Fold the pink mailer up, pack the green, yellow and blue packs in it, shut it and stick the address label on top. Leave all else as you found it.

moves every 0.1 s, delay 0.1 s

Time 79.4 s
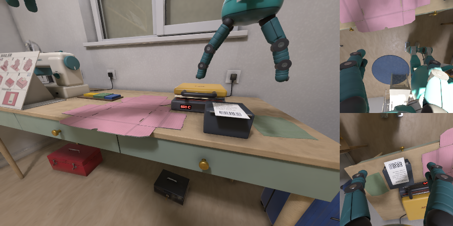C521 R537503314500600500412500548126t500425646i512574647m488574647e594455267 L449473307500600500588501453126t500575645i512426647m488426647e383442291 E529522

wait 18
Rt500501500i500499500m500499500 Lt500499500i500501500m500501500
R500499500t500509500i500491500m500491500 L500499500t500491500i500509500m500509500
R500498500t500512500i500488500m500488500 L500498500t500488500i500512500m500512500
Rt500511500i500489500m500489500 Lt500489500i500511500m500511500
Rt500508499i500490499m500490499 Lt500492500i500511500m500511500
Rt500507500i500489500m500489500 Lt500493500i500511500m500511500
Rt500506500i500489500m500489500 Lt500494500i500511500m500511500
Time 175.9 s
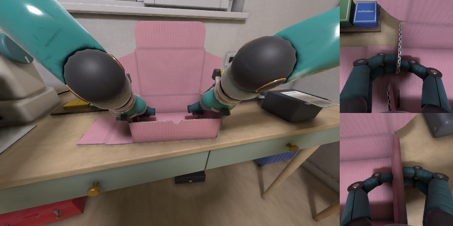C531 R531552333494574567600502506013t500486628i512515629m488516629e602479288 L476555329498573568600499504000t500509628i512495631m488494631e425458297 E500531

hold
hold
Rt500510494i500488494
hold
R498501501
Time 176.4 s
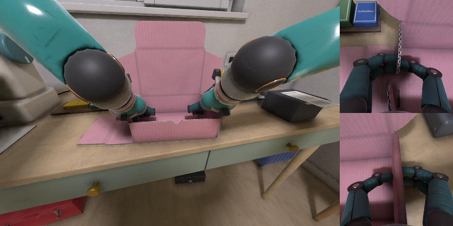C531 R531552333494574567600502506012t500486628i512515629m488516629e602479288 L476555329498573568600499504000t500509628i512495631m488494631e425458297 E500531

R498503503501499497500
R498505505501499496500
R498507504
R499508503
R499510502
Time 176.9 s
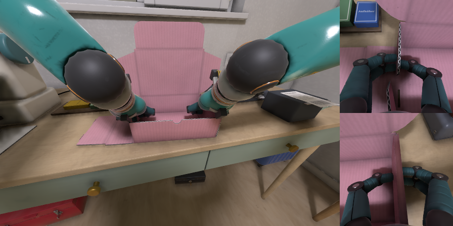C531 R530552334496574568600499507011t500487626i512515628m488515628e601480289 L476555329498573568600499505000t500509628i512494631m488494631e425459297 E500531

R499512501t500509496m500489495
R499512501t500510495i500491497m500490497
R498513500
R498513500
R498514500
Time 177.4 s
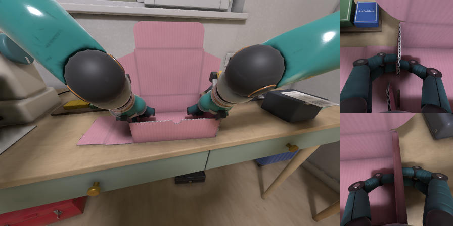C531 R530554335496574567600499507008t500489625i512514628m488515628e601481289 L476555329498573568600499505000t500509628i512494631m488494631e425459297 E500531

R499515500
R499516500
R499517500
hold
hold
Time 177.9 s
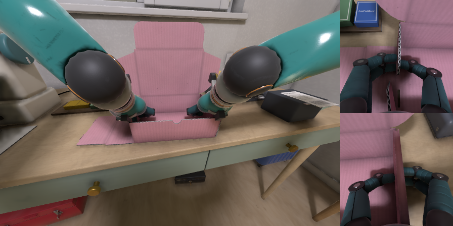C531 R530554335497575566600499507008t500489625i512515628m488515628e600481289 L476555329498573568600499505000t500509628i512494631m488494631e425459297 E500531

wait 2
R499516500t500506498i500491497m500491497
R498516500t500503499i500494498m500493498
Rt500501500i500495499m500495499
Rt500500501i500496499m500496499
Rt500499502i500496500m500496500 L501503500500500500500
Rt500498502i500497500m500497500
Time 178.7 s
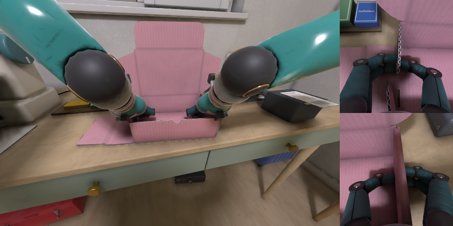C531 R530555335498575566600498506009t500490625i512516628m488516629e599481290 L476555329498573568600499505000t500509628i512494631m488494631e425459297 E500531

R499513500t500498501
Rt500498501i500497500 Li500516488m500512493
Rm500497499
hold
Rt500499500
Ri500497499
R500501501500500500500 L500501501500500500500
hold
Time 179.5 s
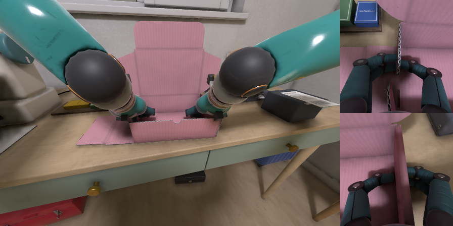C531 R530555334498576565600497506014t500486627i512517630m488518629e599481290 L476555329497573568600499505000t500509628i512494631m488494631e425459297 E500531

Rt500501500i500495499m500495499
hold
hold
Rt500501500
R499504500502499501500 Lt500488492i500514489m500510494
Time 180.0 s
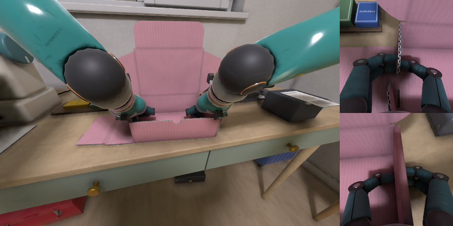C531 R530555334499576564600497505012t500487627i512516630m488517630e599481290 L476555329497573568600499506000t500509628i512494631m488494631e425458297 E500531

R499510500503497503500 L501503500500501500500t500491494i500512491m500507496
R499513499504497503500 L502503500t500492496i500511492m500506497
Lt500493497i500510493m500505498
Lt500494497i500510493m500504498
Lt500495497i500509493
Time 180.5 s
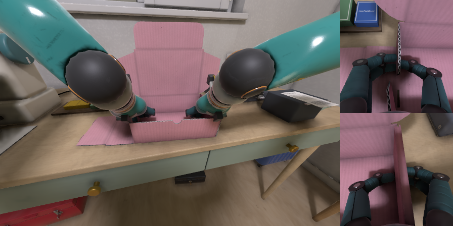C531 R530556335498576565600498506012t500488627i512517630m488518630e599482290 L476555329497573568600499505000t500509628i512494631m488494631e425459297 E500531

Lt500495498i500509494m500503499
R501511500t500502499i500494498m500493498
R501507500t500506497i500490496m500489496
R501503500t500510494i500486494m500486494 Lt500496498m500502499
R500501500i500486493m500486493 L500503500i500508495
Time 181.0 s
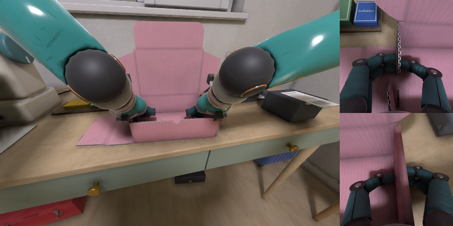C531 R530555335498576565600497506009t500490626i512516630m488516630e599481290 L476555329498573568600499505000t500510628i512494630m488494632e425459297 E500531

R500499500t500510494i500485493m500485493
hold
hold
R499502500
R499504500
